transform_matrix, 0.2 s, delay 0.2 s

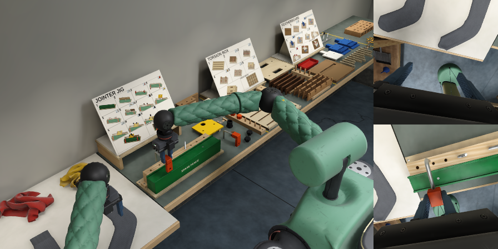R 793 12 170, 0 0 -100, -2 -100 0, 29. L 599 451 274, 0 0 -100, 0 -100 0, 110. Base. Camera -220 821 1264, 60 -56 -58, -69 -72 -3
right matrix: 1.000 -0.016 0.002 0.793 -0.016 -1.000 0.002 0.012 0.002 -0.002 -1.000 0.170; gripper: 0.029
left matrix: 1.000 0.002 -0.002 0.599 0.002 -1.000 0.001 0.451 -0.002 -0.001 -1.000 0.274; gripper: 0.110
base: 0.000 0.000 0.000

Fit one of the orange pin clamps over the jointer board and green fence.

right matrix: 1.000 -0.002 -0.002 0.784 -0.002 -1.000 0.005 0.054 -0.002 -0.005 -1.000 0.159; gripper: 0.015
left matrix: 1.000 0.001 -0.002 0.599 0.001 -1.000 0.000 0.450 -0.002 0.000 -1.000 0.273
